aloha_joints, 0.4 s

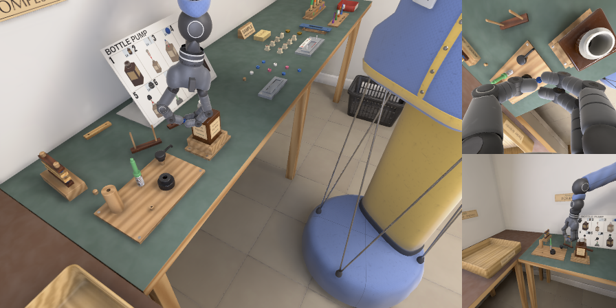R joints 109 42 -118 119 -66 -9 -8, 724 -203 156, 25 2 -97, -96 12 -25, 2, tips 0 -14 158, 15 12 160, -15 9 159. Torso joints 717. Base. Camera 829 449 651, -25 -68 -69, -93 38 -3
[1.899, 0.726, -2.052, 2.084, -1.152, -0.157, -0.140, 0.01, 0.000, -0.014, 0.158, 0.015, 0.012, 0.160, -0.015, 0.009, 0.159, 0.717, 0.000, 0.000, 0.000]

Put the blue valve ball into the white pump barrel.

[1.970, 0.796, -2.052, 2.119, -1.251, 0.085, -0.172, 0.00, 0.000, -0.013, 0.157, 0.015, 0.010, 0.159, -0.015, 0.009, 0.159, 0.717, 0.000, 0.000, 0.000]
